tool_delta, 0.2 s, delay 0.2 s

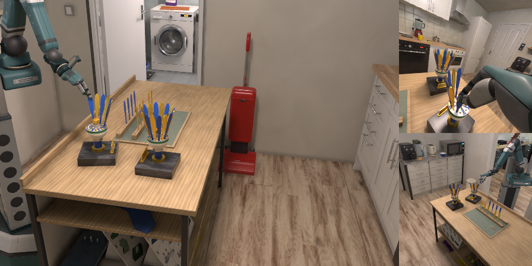R -461 613 1562, 50 86 2, 44 -24 -87, 0, tips 16 38 124, 17 51 125, 6 45 63. Base. Camera 882, 1 45 90, 100 -3 0

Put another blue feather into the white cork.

R500500500500500500503t500492500i498509501m500500501 B500500500
